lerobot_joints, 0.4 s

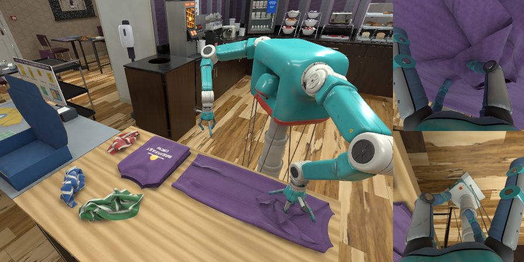R joints 74 42 -108 104 -110 54 80, 369 -180 881, 0 0 -100, -100 -9 0, 40, tips 0 -26 123, 97 0 108, 0 27 123, -95 0 110. L joints 22 85 -98 129 -162 44 122, 105 403 829, 0 -1 -100, 80 60 -1, 44, tips 0 28 123, 96 0 108, 0 -28 123, -93 0 111. Torso joints 597. Base. Camera 539 916 1590, -8 -83 -55, -99 11 -2
{"right_j1.pos": 73.9, "right_j2.pos": 41.7, "right_j3.pos": -107.6, "right_j4.pos": 104.2, "right_j5.pos": -109.9, "right_j6.pos": 53.5, "right_j7.pos": 79.5, "right_grip.pos": 31, "right_thumb_x.pos": 0.0, "right_thumb_y.pos": -26.4, "right_thumb_z.pos": 122.9, "right_index_x.pos": 96.6, "right_index_y.pos": 0.0, "right_index_z.pos": 108.1, "right_middle_x.pos": 0.0, "right_middle_y.pos": 26.6, "right_middle_z.pos": 122.8, "right_ring_x.pos": -94.9, "right_ring_y.pos": 0.0, "right_ring_z.pos": 109.8, "left_j1.pos": 21.8, "left_j2.pos": 84.7, "left_j3.pos": -98.2, "left_j4.pos": 129.5, "left_j5.pos": -161.9, "left_j6.pos": 44.2, "left_j7.pos": 121.5, "left_grip.pos": 35, "left_thumb_x.pos": 0.0, "left_thumb_y.pos": 28.4, "left_thumb_z.pos": 123.0, "left_index_x.pos": 96.0, "left_index_y.pos": 0.0, "left_index_z.pos": 108.3, "left_middle_x.pos": 0.0, "left_middle_y.pos": -28.5, "left_middle_z.pos": 122.9, "left_ring_x.pos": -93.2, "left_ring_y.pos": 0.0, "left_ring_z.pos": 111.2, "t1.pos": 597.0, "forward.pos": 0.0, "left.pos": 0.0, "turn_left.pos": 0.0}

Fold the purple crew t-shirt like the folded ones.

{"right_j1.pos": 73.8, "right_j2.pos": 41.6, "right_j3.pos": -107.6, "right_j4.pos": 104.0, "right_j5.pos": -110.0, "right_j6.pos": 53.5, "right_j7.pos": 79.6, "right_grip.pos": 31, "right_thumb_x.pos": 0.0, "right_thumb_y.pos": -26.4, "right_thumb_z.pos": 122.9, "right_index_x.pos": 97.5, "right_index_y.pos": 0.0, "right_index_z.pos": 107.6, "right_middle_x.pos": 0.0, "right_middle_y.pos": 27.3, "right_middle_z.pos": 123.1, "right_ring_x.pos": -96.9, "right_ring_y.pos": 0.0, "right_ring_z.pos": 107.8, "left_j1.pos": 23.5, "left_j2.pos": 83.4, "left_j3.pos": -100.5, "left_j4.pos": 128.1, "left_j5.pos": -162.6, "left_j6.pos": 43.6, "left_j7.pos": 121.8, "left_grip.pos": 35, "left_thumb_x.pos": 0.0, "left_thumb_y.pos": 28.9, "left_thumb_z.pos": 123.0, "left_index_x.pos": 95.9, "left_index_y.pos": 0.0, "left_index_z.pos": 108.5, "left_middle_x.pos": 0.0, "left_middle_y.pos": -28.6, "left_middle_z.pos": 122.8, "left_ring_x.pos": -96.5, "left_ring_y.pos": 0.0, "left_ring_z.pos": 108.1, "t1.pos": 597.9, "forward.pos": 0.1, "left.pos": 0.0, "turn_left.pos": 0.0}
